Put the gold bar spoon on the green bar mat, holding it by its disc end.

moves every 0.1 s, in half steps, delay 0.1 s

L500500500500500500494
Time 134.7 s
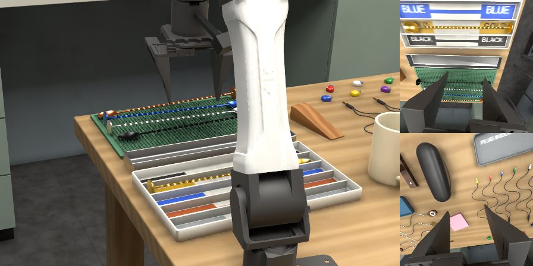C525 R645600538501600497404500471075 L503602494501600498404500471075

L497500492500508500500
L493500481500520500487
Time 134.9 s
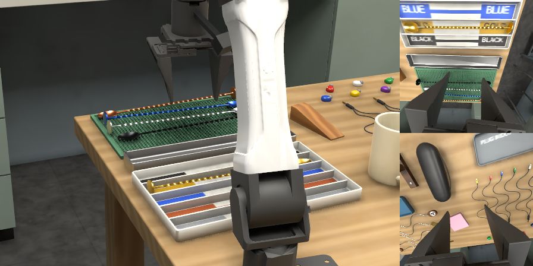C525 R645600538501600497404500471075 L503602494501600498404500471069

L488500462499540498500
L481500443501560497486
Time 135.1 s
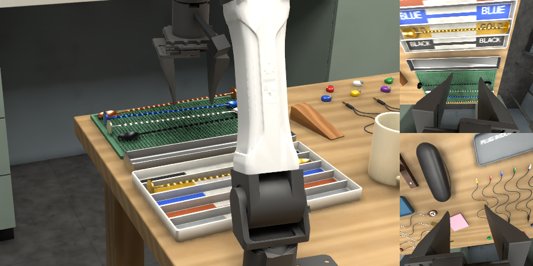C525 R645600538501600497404500471075 L502602492501600497402500480056

L477502432501572497500
L476504428501576497487
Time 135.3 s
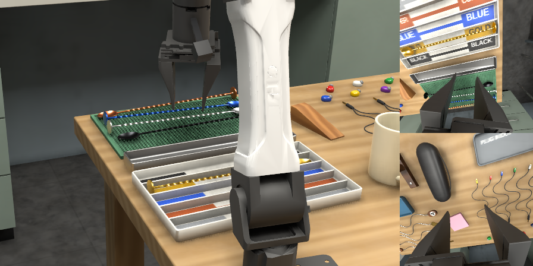C525 R645600538501600497404500471075 L500602486501600497400501502042

L478510431500576496500
L478516431500576496487
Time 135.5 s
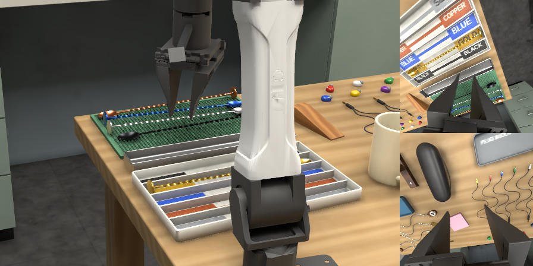C525 R645600538501600497404500471075 L498603479501600497404502528029

L477524432500576496500
L481532434500578496500
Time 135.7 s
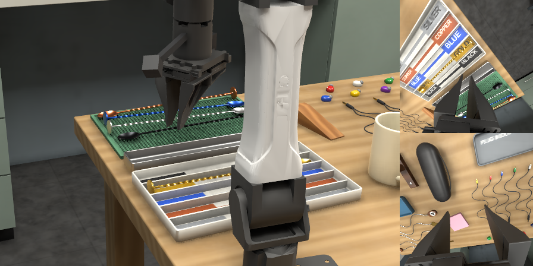C525 R645600538501600497404500471075 L495605472502600496414504551016

L483538447500570496500
L489540460500560496500
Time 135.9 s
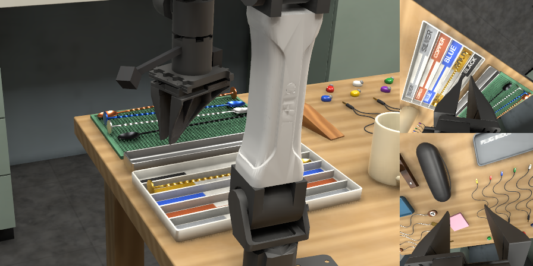C525 R645600538501600497404500471075 L493608466502600495430505572016

L492532476499544498500
L496522486500528500500
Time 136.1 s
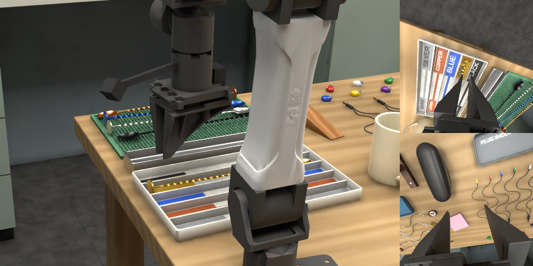C525 R645600538501600497404500471075 L492612463502600495445506583016

L499512494500514500500
hold
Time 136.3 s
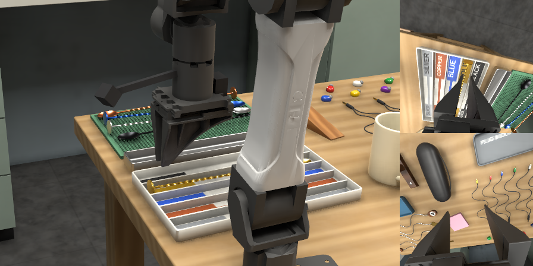C525 R645600538501600497404500471075 L492614462502600495452506588016

hold
hold
L496510498
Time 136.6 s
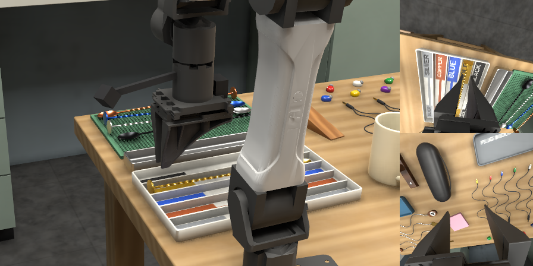C525 R645600538501600497404500471075 L492614462502600494453506588016

L494520499
L494532499497500499500
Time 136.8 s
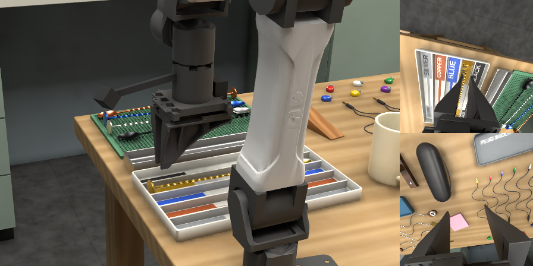C525 R645600538501600497404500471075 L492615462502600494453506588016

L494538499
L496540498
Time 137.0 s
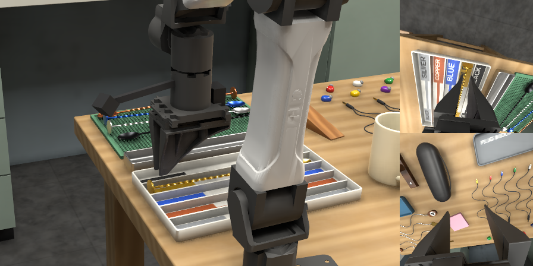C525 R645600538501600497404500471075 L491618462502600494453507588016

L497538499
L497530499
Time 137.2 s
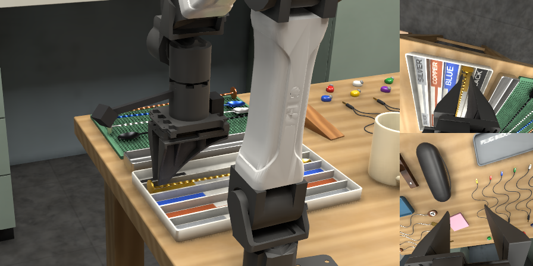C525 R645600538501600497404500471075 L491622462502600493453507588016

L498524497
hold
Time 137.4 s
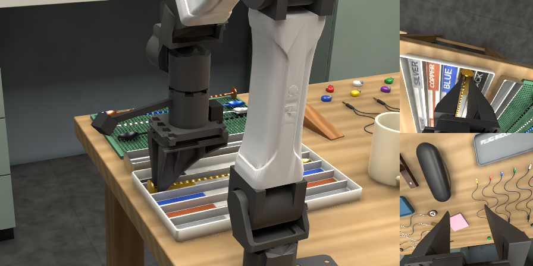C525 R645600538501600497404500471075 L491625462502600494453507588016

L499506498
hold
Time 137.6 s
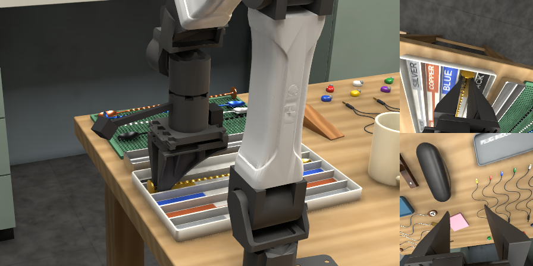C525 R645600538501600497404500471075 L491625462502600494453507588016

L497502499500500500484
hold
hold
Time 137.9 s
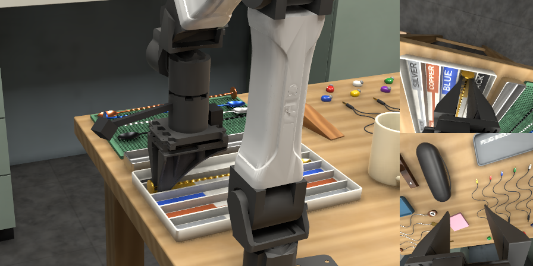C525 R645600538501600497404500471075 L491626462502600494453507588016

hold
hold
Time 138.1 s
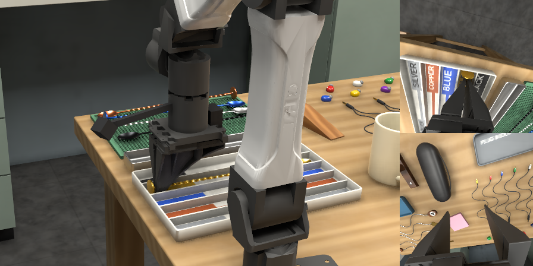C525 R645600538501600497404500471075 L491626462502600494453507588003

hold
L497484499
L497466502
L491444520
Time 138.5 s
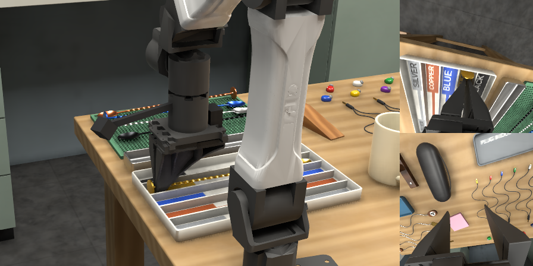C525 R645600538501600497404500471075 L491625462503600493453507588003

L485434540
L475442562501500502500
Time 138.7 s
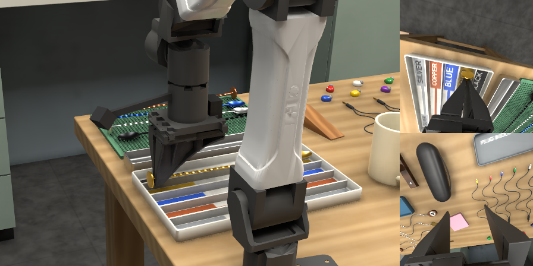C525 R645600538501600497404500471075 L491620463503600493453508588003

L471464579
L469486587
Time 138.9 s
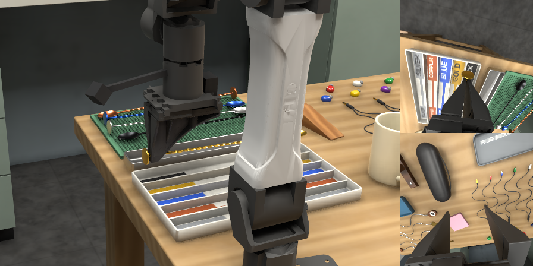C525 R645600538501600497404500471075 L488614468502600494453506588003

L467498591
L467508591500502500500
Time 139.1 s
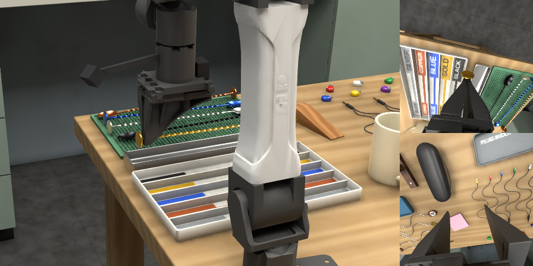C525 R645600538501600497404500471075 L485612477502600493453507588003

L468520588
L475532570
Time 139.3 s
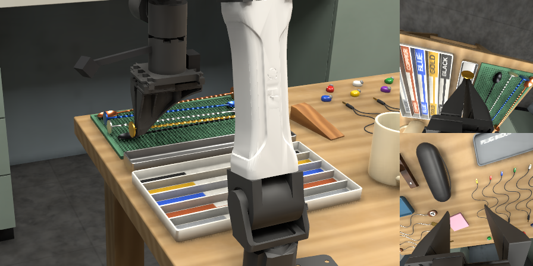C525 R645600538501600497404500471075 L482612486502600493454507588003

L482538551
L488532531
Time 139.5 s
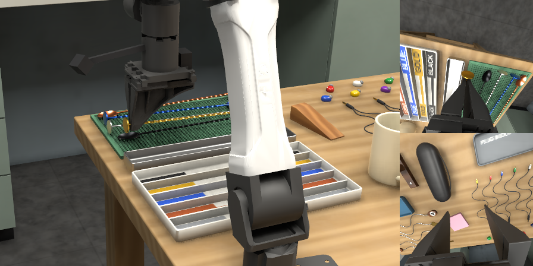C525 R645600538501600497404500471075 L479615493502600493454507589003

L494520518
L498510508
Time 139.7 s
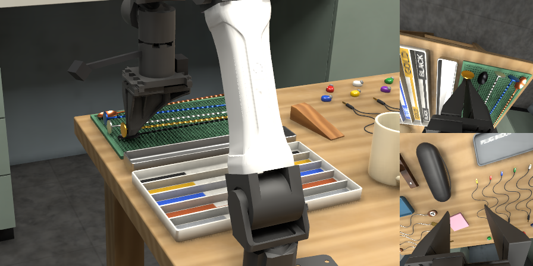C525 R645600538501600497404500471075 L478619496502600493454508588003

hold
L500502504
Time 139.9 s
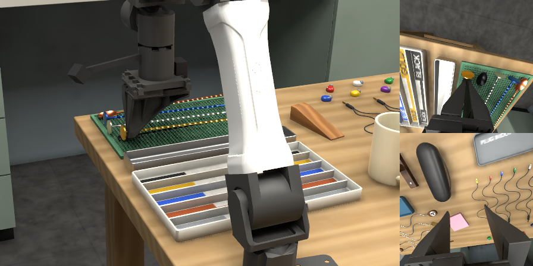C525 R645600538501600497404500471075 L478620496502600493454507588003

hold
hold
L500510504
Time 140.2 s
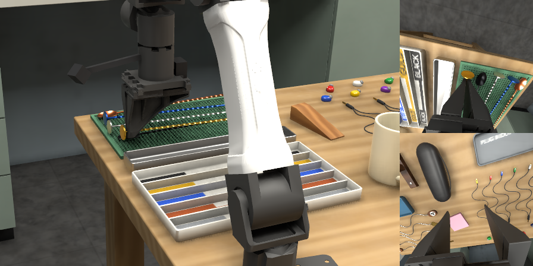C525 R645600538501600497404500471075 L478620497502600493454507589003

L500518507503502501500
L500524507
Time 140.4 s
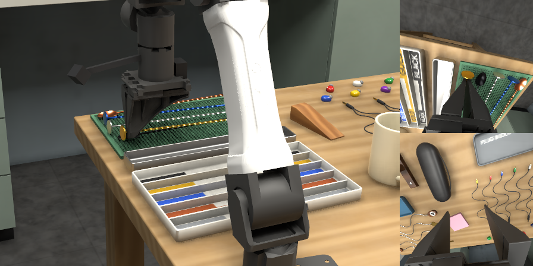C525 R645600538501600497404500471075 L478621497502600493454507589003

L500524504
L501520502502500499500
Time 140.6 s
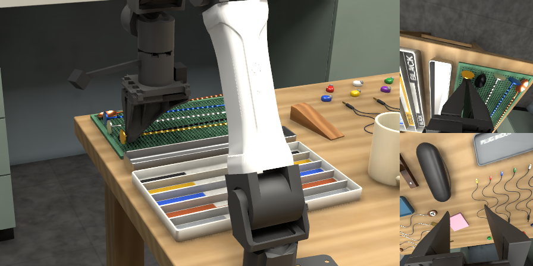C525 R645600538501600497404500471075 L478623498502600494455506589003

L500514500
L503510501
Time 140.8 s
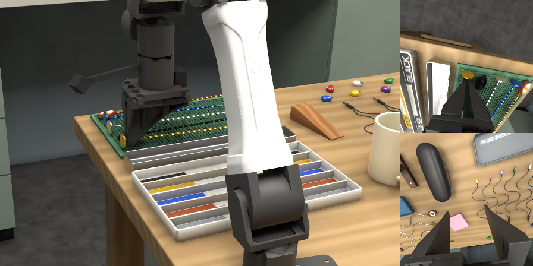C525 R645600538501600497404500471075 L477625498502600495454505589003

hold
hold
L501502502500500500513
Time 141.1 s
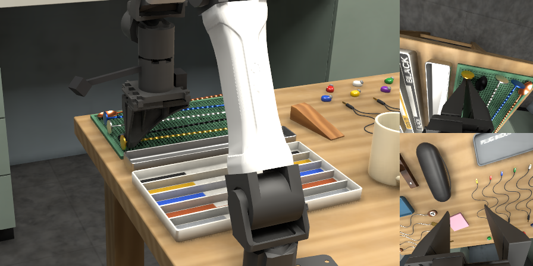C525 R645600538501600497404500471075 L478625498502600495455505589003

hold
hold
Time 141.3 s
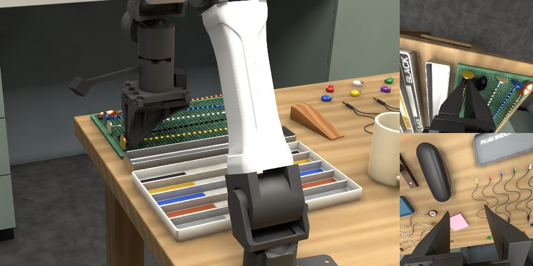C525 R645600538501600497404500471075 L478625498502600495455506589016

hold
L501494502
L501480502
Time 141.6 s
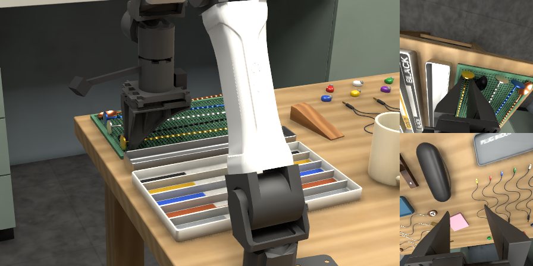C525 R645600538501600497404500471075 L478625498502600495455505589016

L502456496500500500507
L510428489
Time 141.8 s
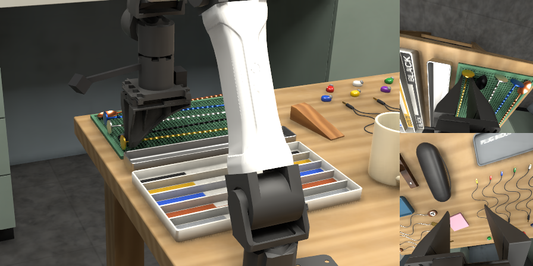C525 R645600538501600497404500471075 L478623498502600494455506589016

L520412471503500501530
L531414451
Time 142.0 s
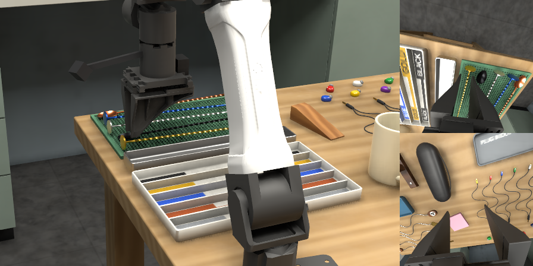C525 R645600538501600497404500471075 L479616496502600494455506589034

L534434441500500500530
L529460449
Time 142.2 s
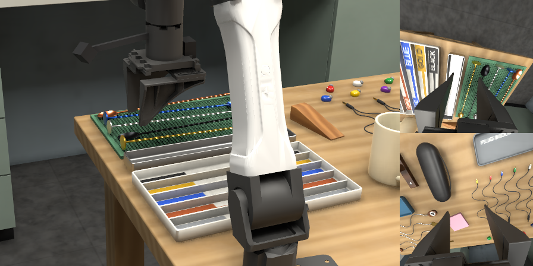C525 R645600538501600497404500471075 L482608491502600495455505589064

L521482466499500498500
L512492481
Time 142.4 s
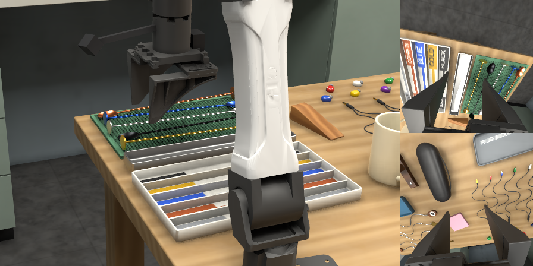C525 R645600538501600497404500471075 L484605487502600495455505589075

L505496492
hold
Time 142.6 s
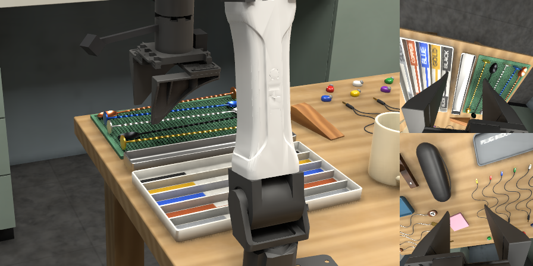C525 R645600538501600497404500471075 L485604485502600495455505589075

hold
hold
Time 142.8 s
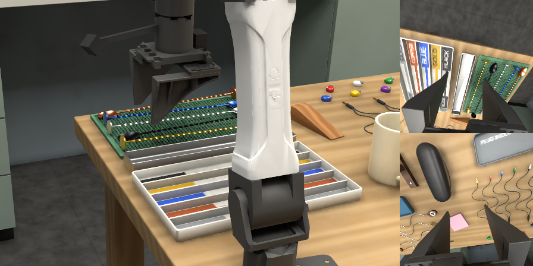C525 R645600538501600497404500471075 L485604485502600495455505589075

hold
hold
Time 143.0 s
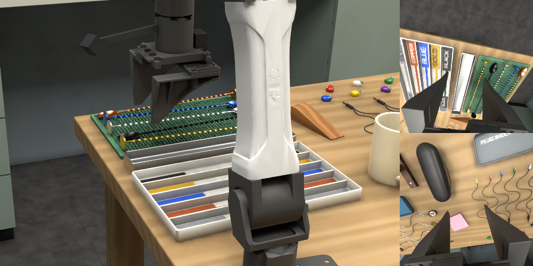C525 R645600538501600497404500471075 L485604485502600495455505589075

hold
hold
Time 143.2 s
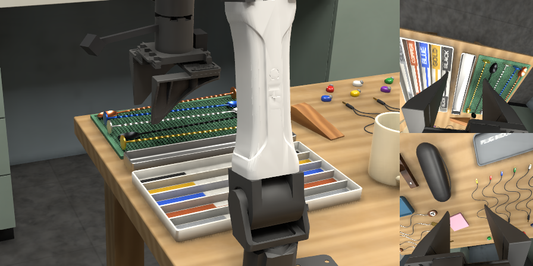C525 R645600538501600497404500471075 L485604485502600495455505589075

hold
hold
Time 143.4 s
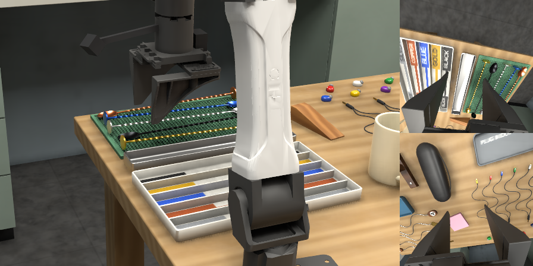C525 R645600538501600497404500471075 L485604485502600495455505589075

done
